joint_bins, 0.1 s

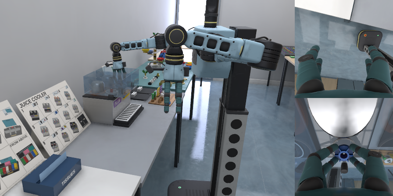R joints 76 38 -80 60 -95 91 -58, 561 -292 216, -13 4 -99, -20 -98 -1, 25, tips 19 -21 130, 19 21 130, -19 22 130, -19 -22 130. L joints 86 124 -73 119 -81 101 -94, 236 528 378, 0 0 -100, 0 -100 0, 112, tips 19 66 131, 19 -66 131, -19 -66 131, -19 66 131. Torso joints 750. Base. Camera 259 1354 677, 7 -94 -33, -100 -8 2

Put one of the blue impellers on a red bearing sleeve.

127 131 128 133 126 125 130 23 128 128 128 128 128 128 128 128 128 128 128 128 128 128 128 128 128 128 128 255 128 128 128 128 128 128 128 128 128 128 128 128 128 128 128 128
